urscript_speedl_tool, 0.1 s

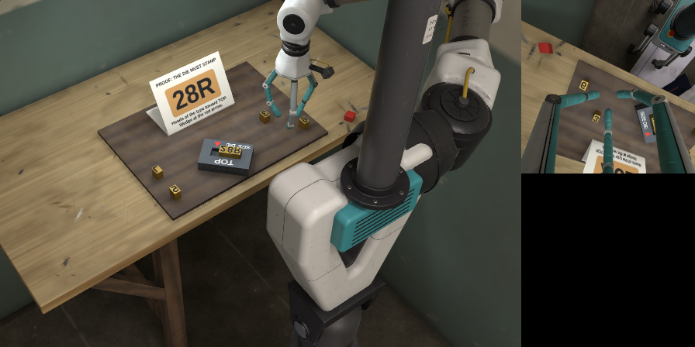R 101 1124 1177, -1 100 0, -84 -1 -54, 38, tips 0 -26 200, 22 13 200, -21 13 199. Base. Camera 2010, 2 75 66, 100 -3 0

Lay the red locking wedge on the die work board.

speedl(in_tool([0.013, -0.171, 0.001, -0.01, 0.02, 0.29]), a=5)
rq_move(200)
set_thumb([0.000, 0.000, 0.000])
set_index([0.000, 0.000, 0.000])
set_middle([0.000, 0.000, 0.000])
set_base([0.000, 0.000, 0.00])
